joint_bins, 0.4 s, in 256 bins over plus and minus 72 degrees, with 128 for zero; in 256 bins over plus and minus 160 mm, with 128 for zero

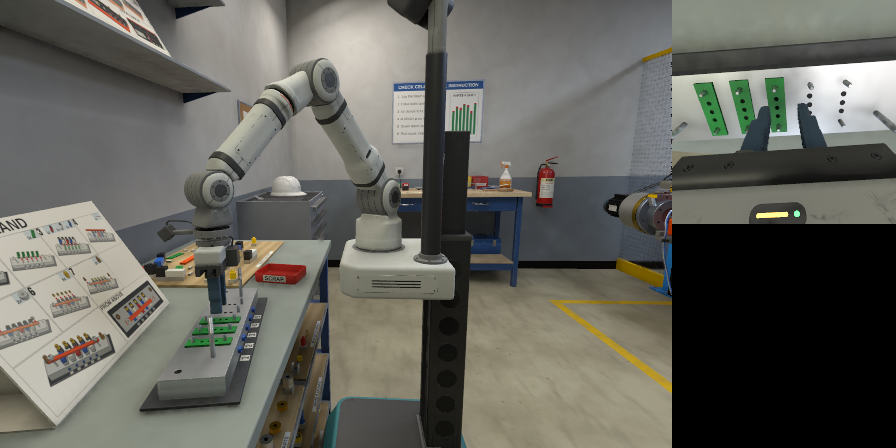R joints -55 38 96 0 46 44, 384 467 75, 0 0 -100, 20 -98 0, 30. Torso joints 527. Base. Camera 89 1102 347, 9 -98 -18, -100 -9 -2

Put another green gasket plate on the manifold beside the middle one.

144 122 136 128 126 95 81 128 128 128 128
